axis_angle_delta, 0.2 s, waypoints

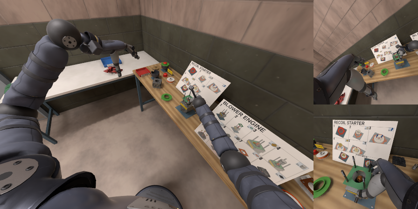R 758 -74 985, 42 44 -80, 73 -68 1, 49, tips 14 5 124, 15 94 126, 6 45 63, -10 43 56, -22 42 51. L 529 270 1337, 34 -16 -93, -84 39 -37, 96, tips 15 12 123, 21 -106 124, 4 -106 125, -13 -107 122, -28 -104 102. Base. Camera 127 22 1557, 66 19 -72, 27 -96 0

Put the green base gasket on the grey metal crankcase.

right position: 0.0 -0.1 -1.4; rotation: -0.77 0.13 -0.63 0.1; gripper: 3.4; thumb: 0.0 1.1 0.0; index: 0.0 -1.0 0.1; middle: 0.0 0.0 0.0; ring: 0.0 0.0 0.0; little: 0.0 0.0 0.0
left position: 0.0 0.0 0.0
base: 0.0 0.0 0.0
